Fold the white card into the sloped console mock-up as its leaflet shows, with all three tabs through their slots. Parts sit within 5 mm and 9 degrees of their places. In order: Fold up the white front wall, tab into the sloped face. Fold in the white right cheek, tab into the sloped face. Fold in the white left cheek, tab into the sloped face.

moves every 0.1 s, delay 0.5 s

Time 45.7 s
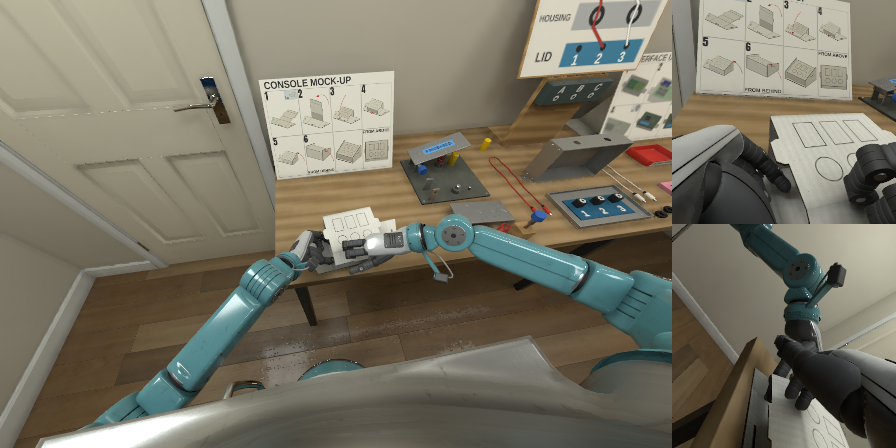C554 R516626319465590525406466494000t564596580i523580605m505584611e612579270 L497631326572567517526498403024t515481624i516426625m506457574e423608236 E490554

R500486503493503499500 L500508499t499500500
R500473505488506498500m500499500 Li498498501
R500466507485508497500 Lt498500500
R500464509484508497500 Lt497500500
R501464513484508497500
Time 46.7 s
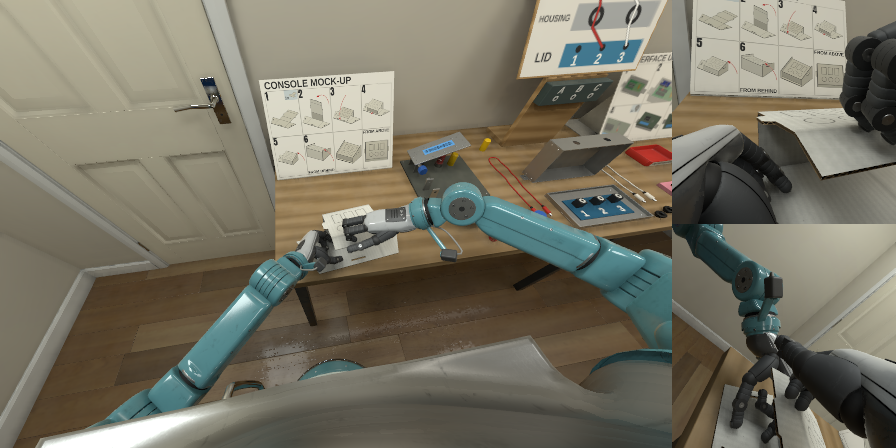C554 R517611322471595507405470513000t564596580i523580605m505584611e612574276 L499632327571568518526499403024t516481624i516427625m506457574e426608237 E490554

R506474523484508498500 Li497496501
R505477522486507497500
R503486514491504498500 Lt497500501
Lt497500500i498495500
R500500501
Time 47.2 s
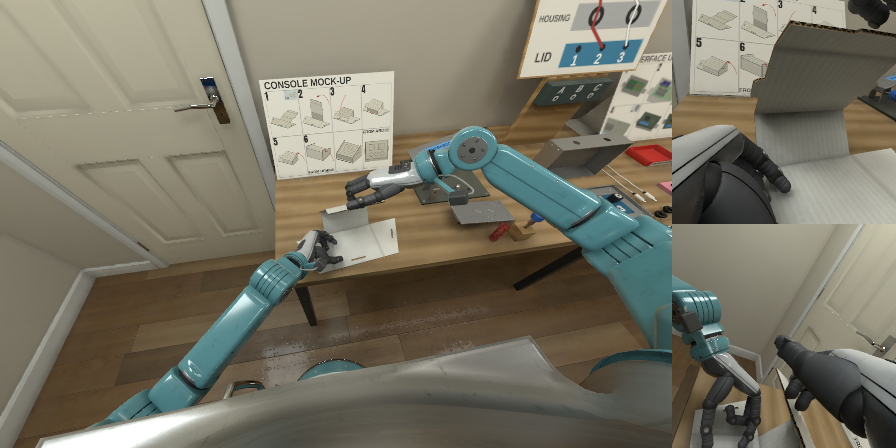C554 R519594330474595483408481534000t564596580i523580605m505584611e608569287 L499632327571568518525499403024t516481624i515427625m506457574e426608237 E490554

L500510499498500502500
Li498495500
hold
R499503512
R496506531 Li498495501
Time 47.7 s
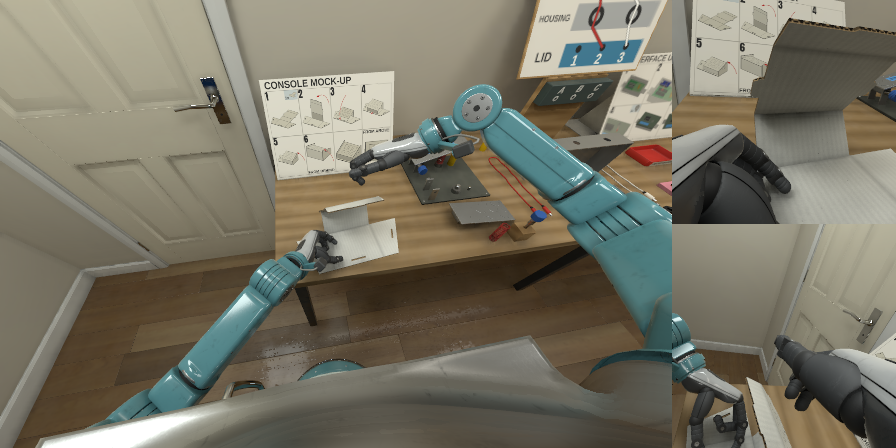C554 R520586337475592469411490544000t564596580i523580605m505584611e603565294 L499632327571568518525499403024t515480625i515427625m506457574e426608237 E490554

R494509545500501500500 L499509500
R493510549
R494517542
R496529529 Lt496501500i498494500
R498541516e486508503
R499547507 Li498493500
R496548502500499499500
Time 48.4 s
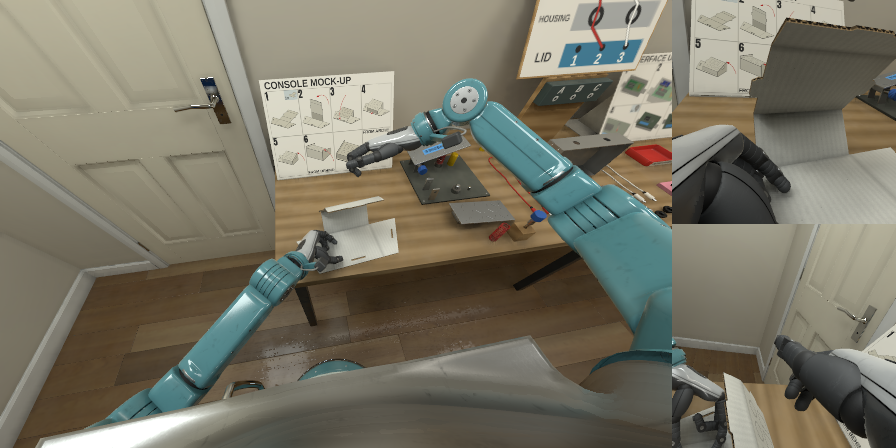C554 R519588347475592469411490544000t564596580i523580605m505584611e596565299 L499632327571569518525500403024t515480624i515426625m506457574e427608237 E490554

R490547500497498498500
R482544497494496496500 Lt496502500
R474540494492495495500
R473531485495495496500
R481520474500496499500
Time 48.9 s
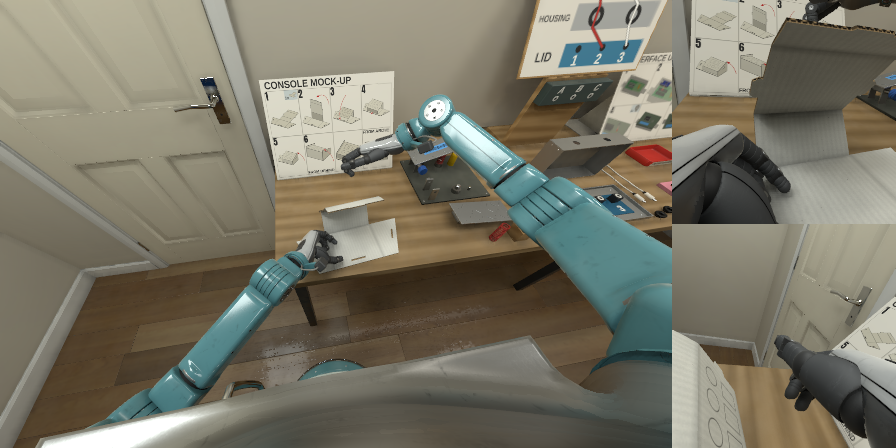C554 R517604360475592469411490544000t564596580i523580605m505584611e584568304 L499632327571569518525499403024t515480624i515426625m506457574e427608237 E490554

R493509470505495503500 Lt496502500
R501498475510492506500 Li499493501
R504494480512489508500 Lt496503500
R506497480511488508500i500501500
R506500482509489507500e518505489
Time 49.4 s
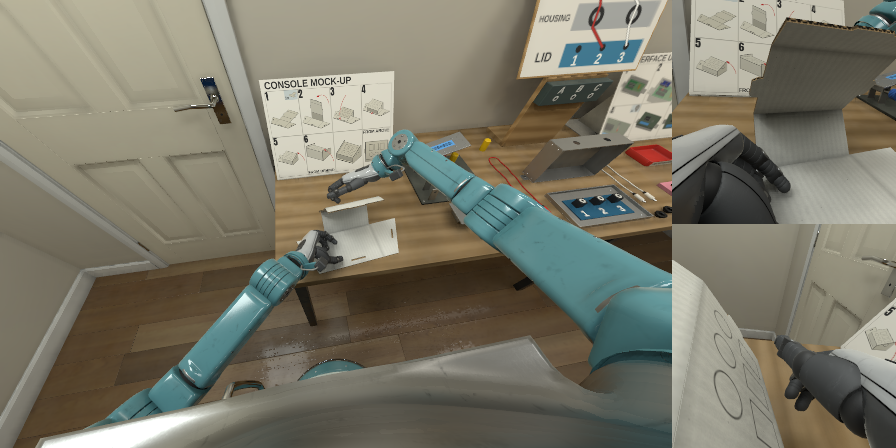C554 R508625356482589459408499538000t564596580i523580605m505584611e569573306 L499632327571568518525499403024t515480624i515426625m506457574e427608237 E490554

R505501485506490505500
R503501491503493503500
Li498492501
R500501499i500499499
R500501500
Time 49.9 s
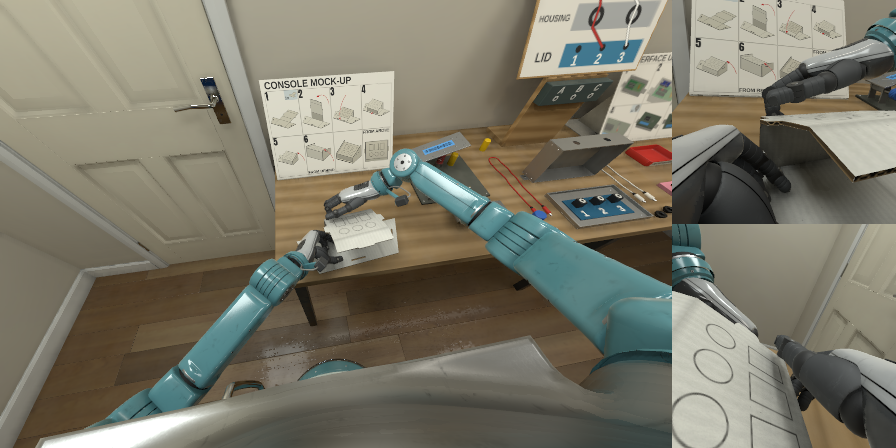C554 R507626344479593471404485522000t564596580i523580605m505584611e581581297 L499632327571569518525499403024t516480624i515426625m506457574e427608237 E490554

Ri500498500 Li498492500
Lt495503500
hold
hold
Li497492500
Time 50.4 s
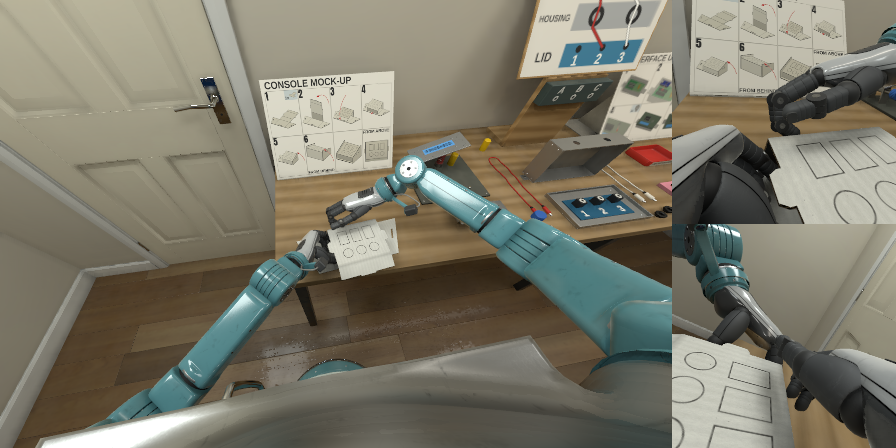C554 R508626340477594475403480512000t564596580i523581605m505584611e584581295 L499632327570569518526499403024t515480624i515426626m506457574e427608237 E490554

hold
Ri501498500 Lt495504500
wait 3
R500497503
R498489509
R497481510 L499509500498500502500i498492500
R499477504 L499509500497500504500e500499504
R503480494501500501500 L500509500497500505500e501499505
R506487484503501503500i499501500 L500509499497500506500e502500504
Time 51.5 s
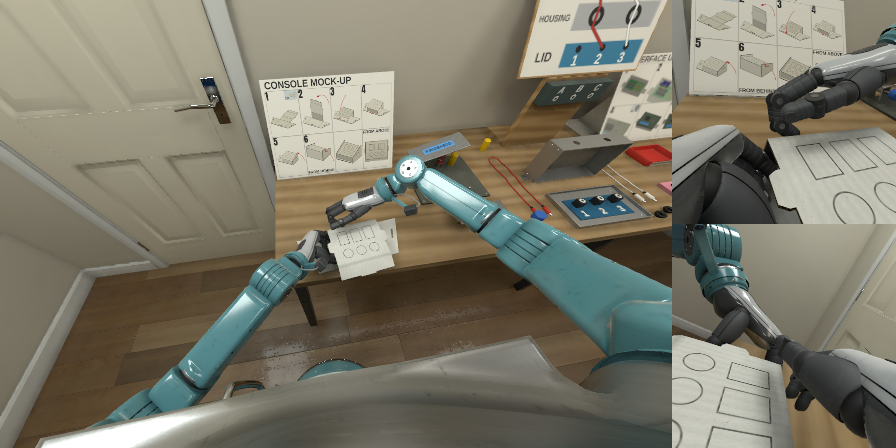C554 R508626340477594475403480512000t564596580i523581605m505584611e584581295 L499632327571568518525499403024t515480624i515426625m506457574e427608237 E490554

R507494477505501505500 L500509499497500506500i498492501e503500503
R507499475506501506500 L499509499497500506500t495504500e504500503
R507504475508500506500i500501500 L499509499497500506500e504500503
R507509476510499506500 L499509500497499506500e504500504
R507513477511499505500m500501500 L499509500497499506500
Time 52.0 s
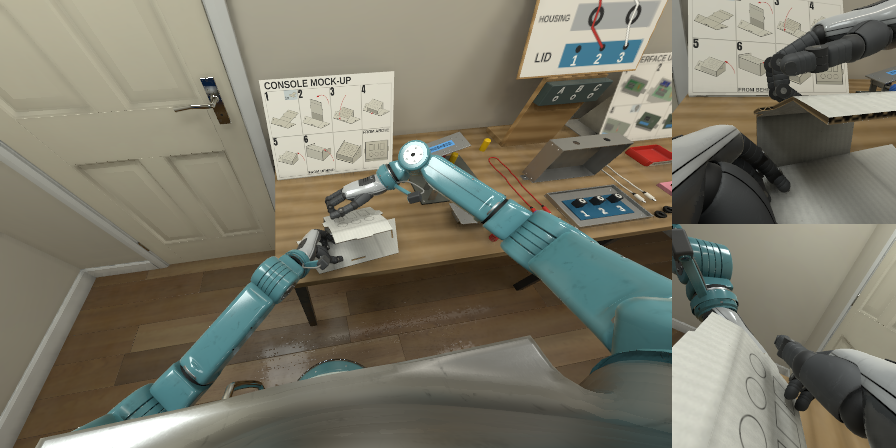C554 R508617341477594475403479512000t564596580i524579605m505584611e585578297 L499632327569571517525499403025t515481624i515426625m506457574e427608239 E490554

R507516478512498504500 L499509500497500506500t496504500
R507517479512497504500 L499509500497500505500
R506517481512497504500
R504513487510497503500 L498510499498500502500
R502507494m500499500
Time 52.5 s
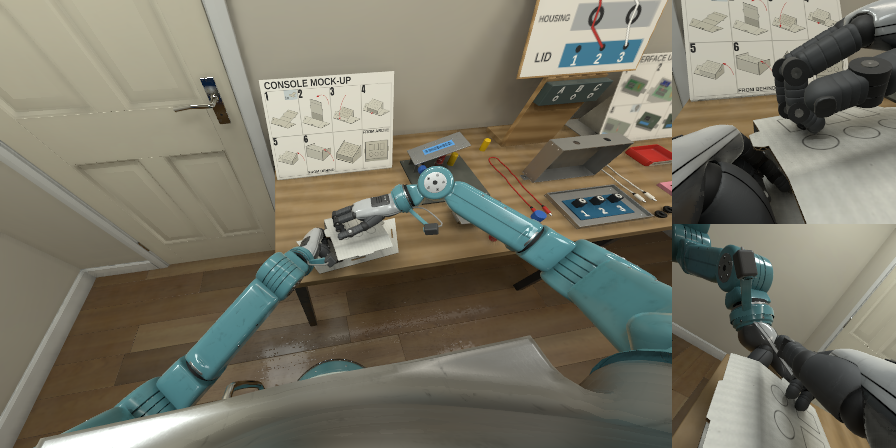C554 R511617329468594489406468509000t564596580i523580605m505584611e599581285 L499632327562577516525499403025t515481624i515426625m506457574e428608241 E490554

hold
Rm501499500
hold
R500502500500500499500
R501504498503499500500m500499500
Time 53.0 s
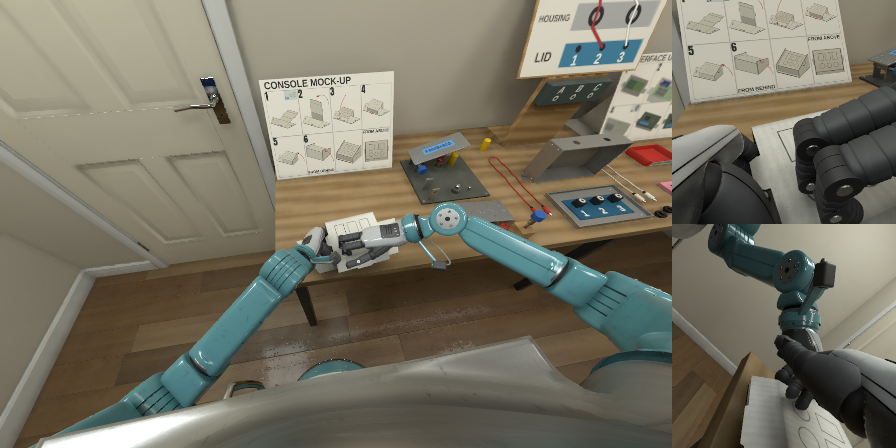C554 R514625319461592508408461497000t564596580i523581605m505585611e607584272 L500632327558580515525499403025t515481624i515426626m506457574e429607242 E490554

R502507495505498501500
R502506495504498501500
R501504498
Rm500498501
hold
Lt496503500
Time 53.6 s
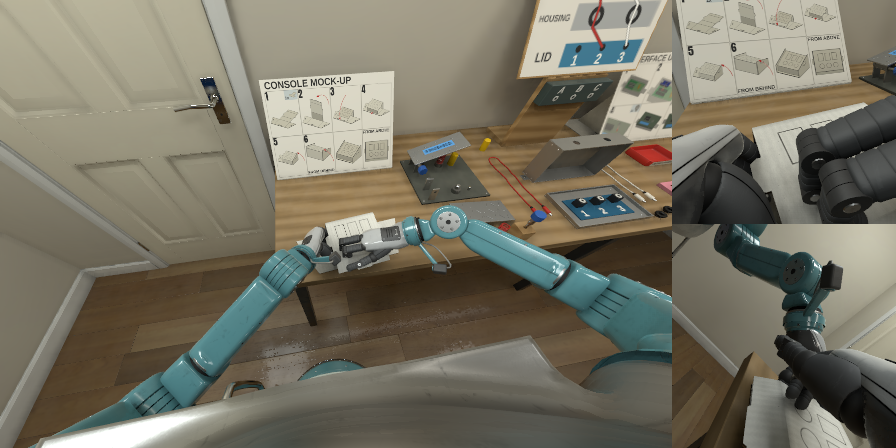C554 R514626318461591511408461495000t564596580i523581605m505585611e607584271 L500632327558580515525499403025t515481624i515426626m506457574e429607242 E490554

R501503500501500499500 L498510500t499497500i499502500
R501503500504498498500m500498501 L498510501495500500500t500489499i501512498m500500499
R502502499507497497500 L498510502t502476494i503524493m500500497
R502501499508496497500 L498509502495499500500t503466489i504533488
R501501497506497497500m500499501 L499508500497499500500t502475491i503526490m500500497
R501501495m500500501 L499504501500500500500t496517505i497482506m500500503
R502501495 L499503500502500501500t496518505m500500503
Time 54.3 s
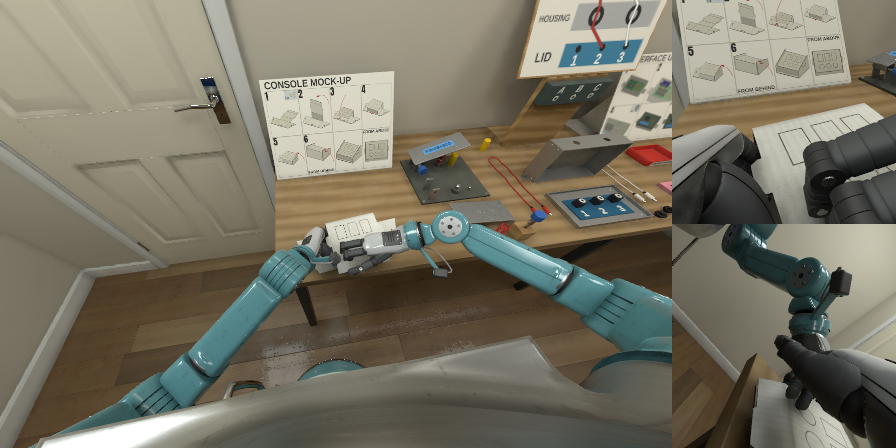C554 R514626317460591513409460492000t564596580i523581605m505584611e608584269 L500632327559580515525500403025t515481624i515426626m506457574e429607242 E490554

R502502496m500501500 Lt496519505
Lt496515502i497485503
Lt496512502i497485503
Rm500501499 L500501501500500500500t495511501i496485502
Li496485502
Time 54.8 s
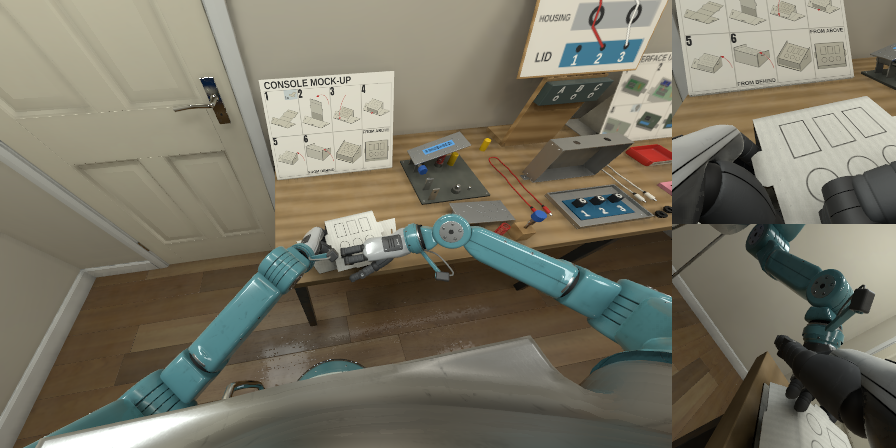C554 R515627316463591521407466484000t564596580i523581605m505583612e609583268 L499633328560579512525496403000t519460620i519447621m506457571e429607243 E490554

Li497487501
hold
Lt499501500
Rm501501501 Lt499502500i499492500
R500501498 L499507499499500501500t500501500
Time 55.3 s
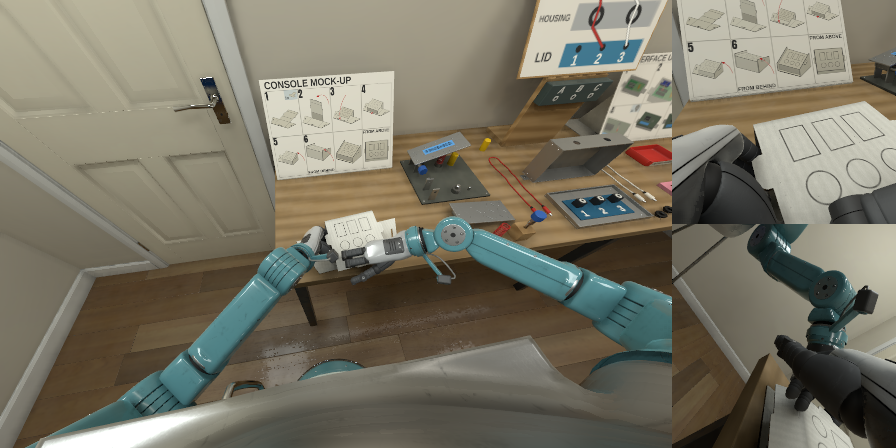C554 R515627314463591521407466484000t564596580i523581605m505583611e610582267 L499632328560579514525498403019t516479625i516433625m506457574e429607243 E490554

R501503495 L498513498498499502500i499495500
R502506493 L498514498t501494499i501506499
R502508494 L498514498t502484497i502516497m500500497
R501509497m499499500 Lt502474494i503527493
R500508500 Lt502469490i503533489m500500497
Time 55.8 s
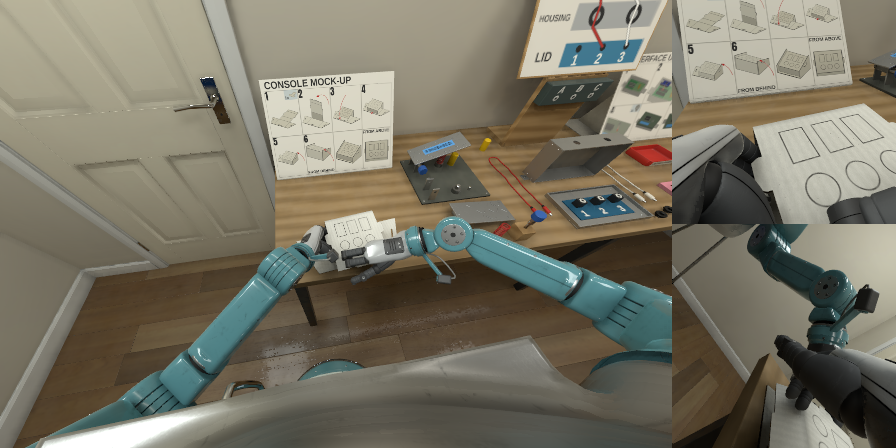C554 R515627314463591521407466484000t564596580i523581605m505584611e610582267 L499631328560579514525498403027t513482625i514424626m506457574e429607243 E490554

R500506502 L500511496t500482494i501522493m500500497
R499506503 Lt497499500i499499501m500500497
R499507505 Lt496506503i499493504m500500497
R499507506 L498507500499500500500t496510503i498489504m500500497
R499506507 L498508499500500498500t496512504i498487505m500500497
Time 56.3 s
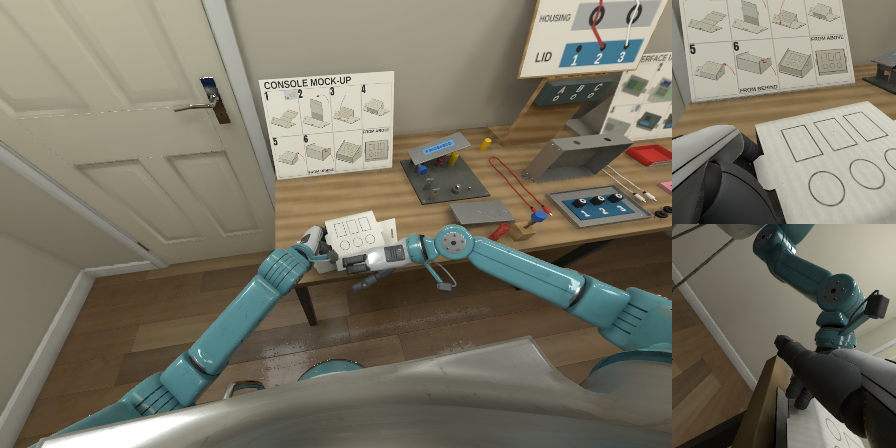C554 R516631311463591521407466484000t564596580i523581605m505585611e611583265 L499633328559579515526499403000t518464621i518441622m506457571e429607242 E490554

R498506507 L498508499500500497500t496513504i498485505m500500497
R498506507 L499509498500500496500t496514504i498485505m500499498
R499505506 L499509498500500497500t496514503i498484504m500499501
R499504505 L500509498499500498500t496514503m500500503
Lm500501504
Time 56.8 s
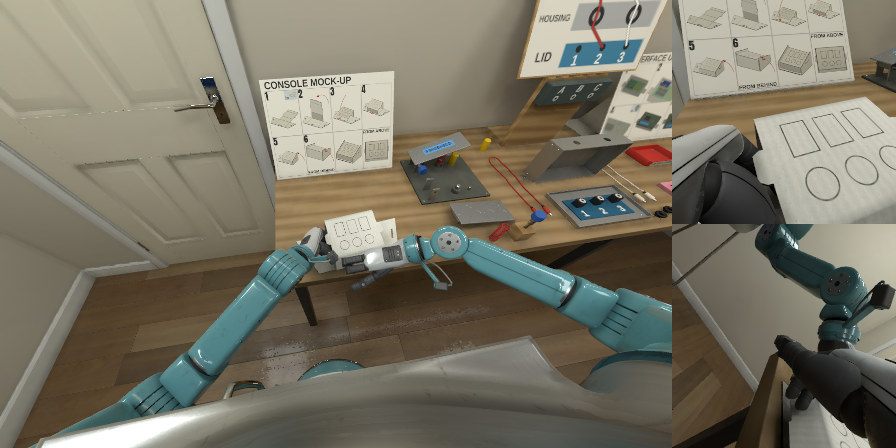C554 R516634313463591521407466484000t564596580i523581605m505584611e609584266 L499633328560579514526498403000t519460620i518447620m507456567e429607242 E490554

Li498487503m500501503
Lt497512502m500500503
Li498487503m500500503
hold
L500507498t497512502i498486503m500500502
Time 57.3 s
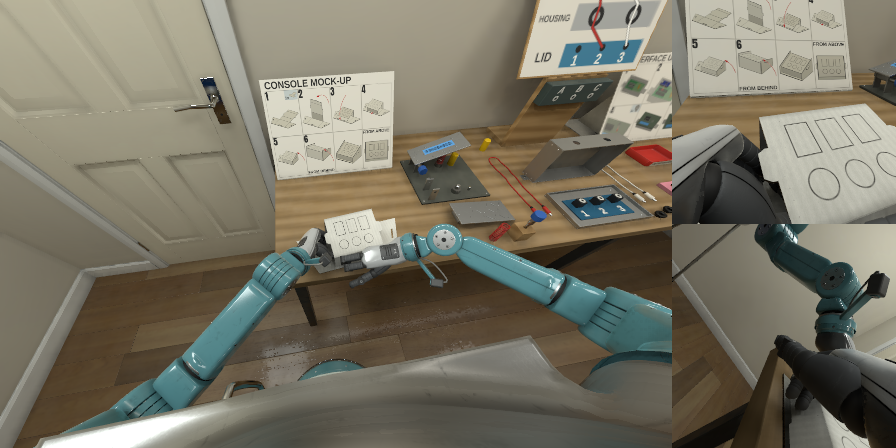C554 R515635316463590521407466484000t564596580i523581605m505584611e607586267 L498633328566574516525498403001t518465622i517442622m507456567e427608240 E490554

L500506498t497514503i498485504m500500502
L500505499i498485503m500500502
Lt497513502i498485503m500500502
L501506499t497514501i498485502
Lt497515501i498484502
Rm499500502 Lt497515501i497484501
Lt497515501i497485501
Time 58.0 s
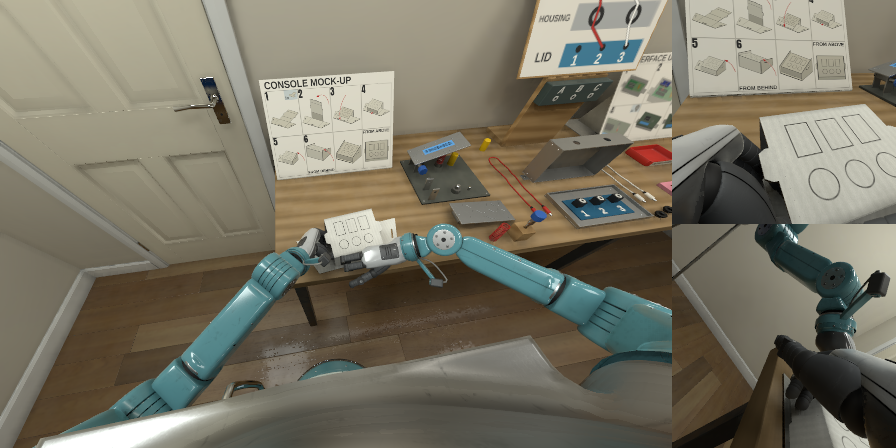C554 R515635316463590521408466484000t564596580i523581605m505584611e607586267 L498633328566574516525498403007t518469622i517438623m507457572e427608240 E490554

Rm499501502 L501509498t497514501i497486501
L501510498t498514501i497488501
R500502502500501500500 L501512497t498515501
L501513497
Rm499502501
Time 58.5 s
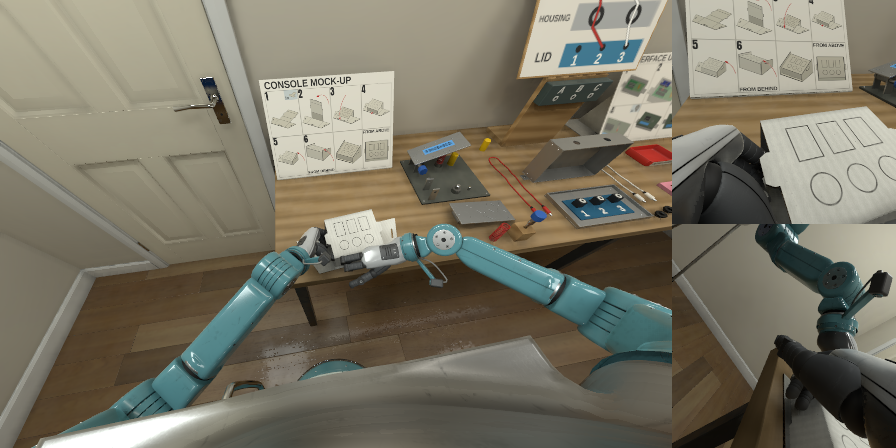C554 R515635316463590521408466483000t564596580i523581605m505584611e607586267 L498632328566574516525498403019t516477624i516429625m507457574e427607240 E490554

Lt497515500i497489500
hold
Lt496515500i496489501
hold
R500502504 L501513497497499501500
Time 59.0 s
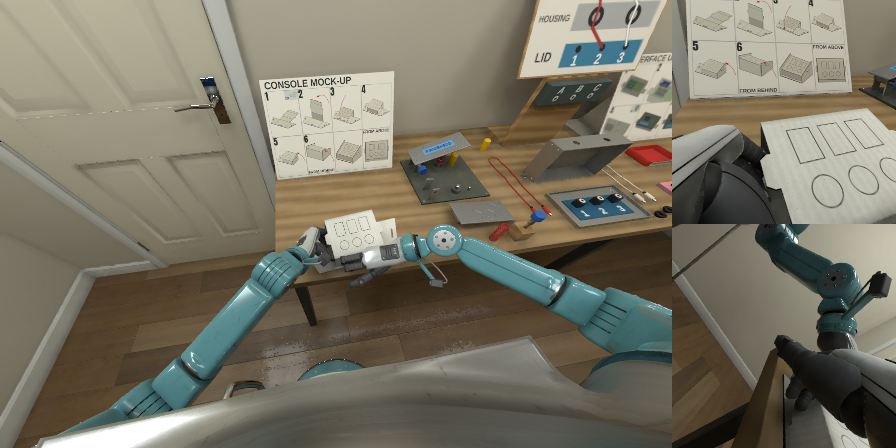C554 R515636316462590521408465483000t564596580i523581605m505583611e607586267 L498632328566573516525499403024t516480624i516425625m507457574e427608240 E490554

R499503505 L501514497497499500500i496489500
R499503506 L501514497497500499500
R499504507m498502502 L501514497498500498500
R499504507 L501514497498499498500t496513499
R499504507 L501514496497499498500i496488499
R499504507m498503503
L501514497497500500500
